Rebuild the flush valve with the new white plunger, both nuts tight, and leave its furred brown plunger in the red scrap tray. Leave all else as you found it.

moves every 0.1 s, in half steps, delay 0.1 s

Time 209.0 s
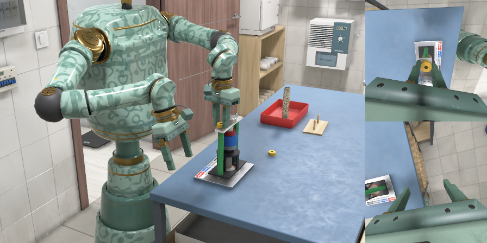C522 R495643534526595485450501414085e409597531 L528635583500600500438501578027e533583655

L501500502499618498500
L501500502499618498500
L501500502499618498500
L501500502499618498500
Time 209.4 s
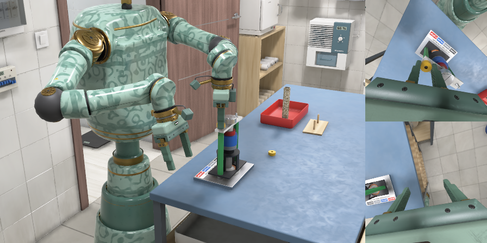C522 R495643534526595485450501414085e409597531 L528635583500600500522500598027e531588654

L501500502500618500500
L501500502500618500500
L501500502498620501500
L499500503500620500500
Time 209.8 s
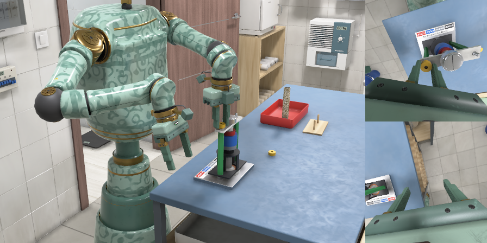C522 R495643535527595485450501414085e409597531 L528635583500600500589500545027e530592654

L499500503500618500500
L499500503500610500500
L499500503500570500500
hold
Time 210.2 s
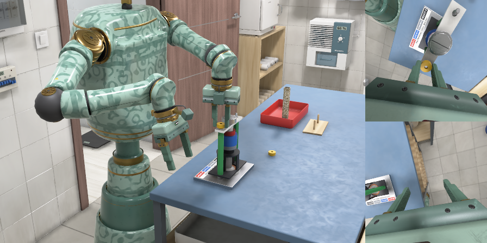C522 R495643535526595485450501414085e409597531 L528635583501600500594499465027e528596653

L499500503500504500500
hold
hold
L499500503500450500511
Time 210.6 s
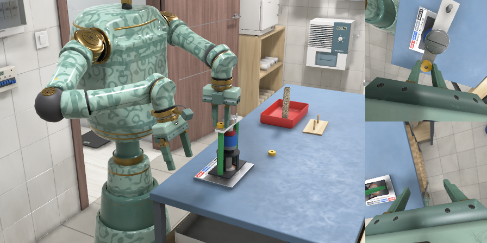C522 R495643535526595485450501414085e409597531 L528635583501600500592499460027e527596653

L499500503500400500500
L499500503500382500500
L500498500498380501500
L499498498498382501500
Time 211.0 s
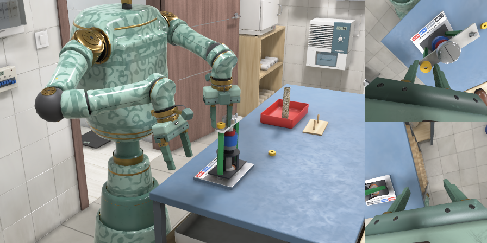C522 R495643535526595485450501414085e409597531 L528635583501600500596499528038e529594654

L498498501500382500500
L499500503500382500500
L500500500500382500500
L500498500501382502500
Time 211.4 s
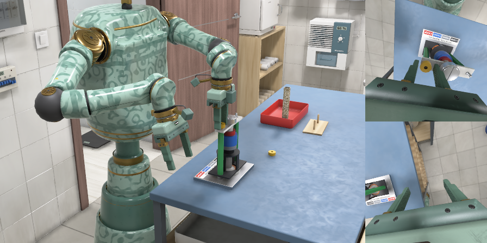C522 R495643535526595485450501414085e409597531 L528636583501600499539500592038e531590655

L498498501498382501500
L499500503500382500500
L501498502500382500500
L500498500500382500500
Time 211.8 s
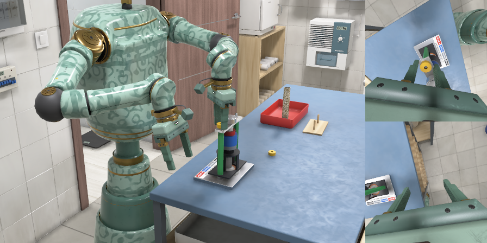C522 R495643535526595485450501414085e409597531 L528636583501600500453501588038e532585655

L498498501500382500500
L498498501500382500500
L501500502499382503500
L501500502499382503500
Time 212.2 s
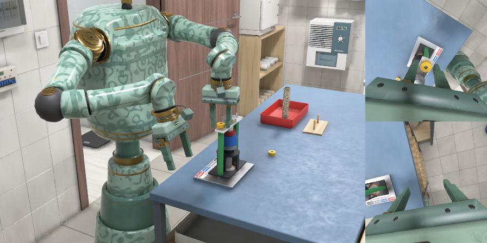C522 R495643535526595485450501414085e409597531 L527636583501600500402501519038e533580654

L500498500500382500500
L498498501500382500500e496468495
L498498501500384500500
L498498501500382500500
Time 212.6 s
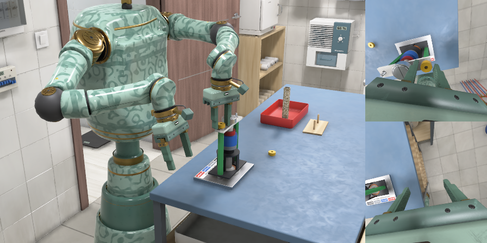C522 R495643535526595485450501414085e409597531 L527636583501600500423501436038e533575654

L498500501500382500500
L500500500498382501500
L500498500498390501500
L501498502500432500500
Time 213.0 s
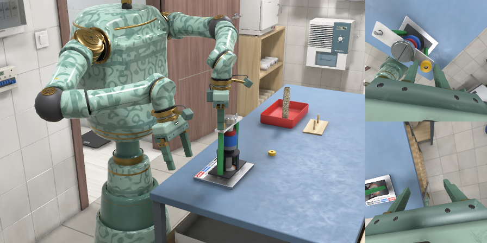C522 R495643535526595485450501414085e409597532 L527636583500600500500500400038e531569654

L501498502500476500500
hold
hold
L498500501500550500462
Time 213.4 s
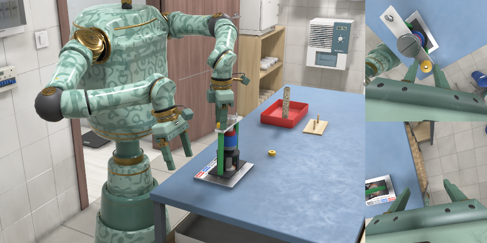C522 R495643535526595485450501414085e409597532 L528636583500600500521500402038e531567653

L498500501500600500500e505518503
L500500500500618500500
L500500500500618500500
L500500500500618500500
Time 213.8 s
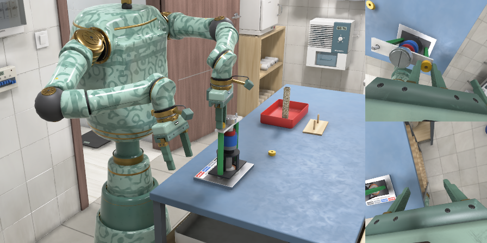C522 R495643535526595485450501414085e409597532 L527636583501600500453500412025e532570654

L500500500500620500500
L500500500500618500500
L500500500500618500500
L500500500500618500500
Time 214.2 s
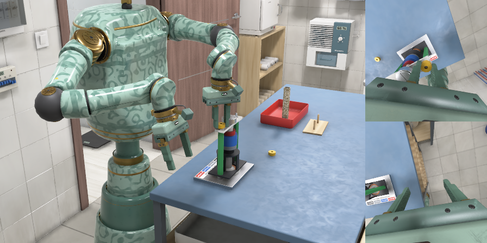C522 R495643535526595485450501414085e409597532 L527636583500600500402500481025e533577654

L500500500499618498500
L500500500499618498500
L500500500499618498500
L500500500499618498500
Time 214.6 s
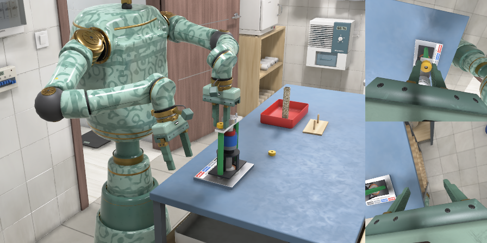C522 R495643535526595485450501414085e409597531 L528636583500600500423501564025e533582655

L500500500499620498500
L500500500499620498500
L500500500499618498500
L500500500499618498500
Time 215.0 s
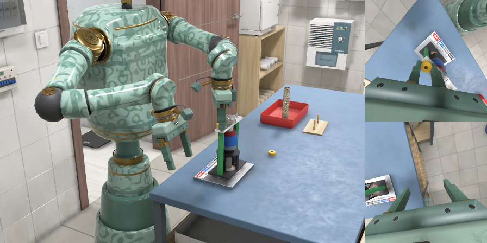C522 R495643535526595485450501414085e409597531 L528636583500600500502500600025e531587654

L500500500499618498500
L500500500498618501500
L500500500498618501500
L500500500498618501500
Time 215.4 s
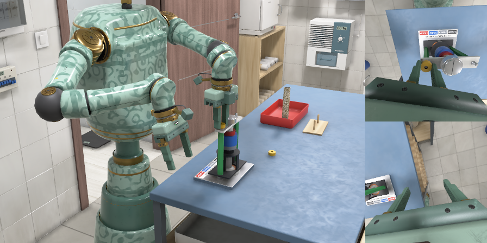C522 R495643535526595485450501414085e409597532 L528636583501600500578500562025e530591654

L498500501498620501500
L498500501498620501500
L498500501500610500500
L498500501500568500500
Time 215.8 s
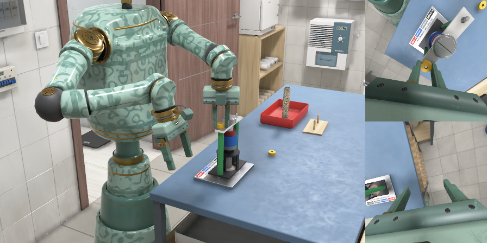C522 R495643535526595485450501414085e409597532 L528636583501600500598499479025e528595653

L498500501500526500500
hold
hold
L500500500500450500513
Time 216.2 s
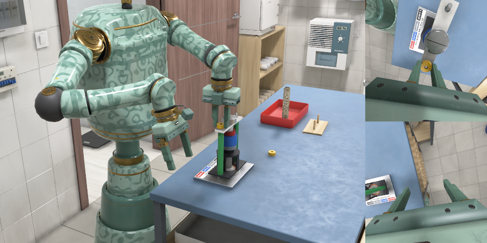C522 R495643535526595485450501414085e409597531 L528636583501600500591499459025e527596653

L500500500498400501500
L500498500498382501500
L499498503501382502500
L499498503501382502500
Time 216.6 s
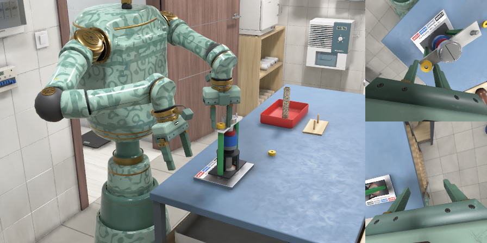C522 R495643535526595485450501414085e409597532 L528636582501600499596500527038e529594654

L500500500500380500500
L500498500500380500500
L501498502500382500500
L501498502500382500500
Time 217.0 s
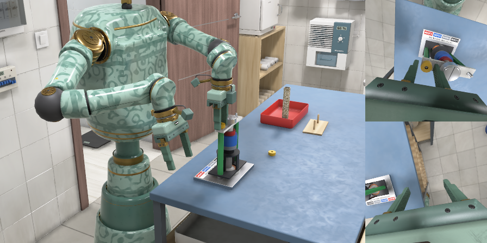C522 R495643535526595485450501414085e409597532 L527636583501600499540501592038e530590654

L500500500500382500500
L498500501500382500500
L498498501500382500500
L499498503500382500500
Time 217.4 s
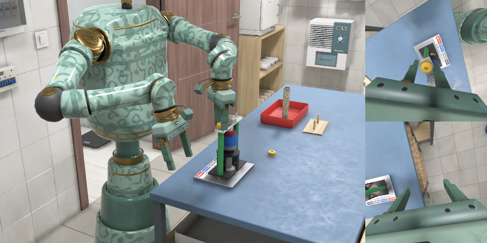C522 R495643535526595485450501414085e409597532 L527636583501600499454501589038e532586655

L501498502500382500500
L500500500498382501500e504470501
L500498500498382501500
L501498502501382502500
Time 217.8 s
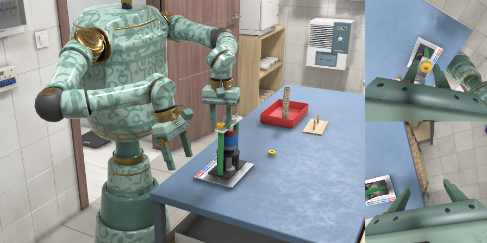C522 R495643535526595485450501414085e409597531 L528636583502600500402502520038e533580655

L499498503501382502500
L498500501500382500500
L498498501500382500500
L498498501498382501500
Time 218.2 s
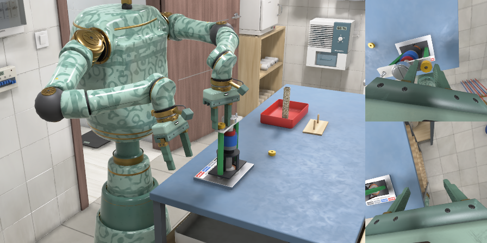C522 R495643535526595485450501414085e409597531 L527636583501600501423501436038e532575654

L498498501498382501500
L501498502500382500500
L500498500500390500500
L500500500500430500500
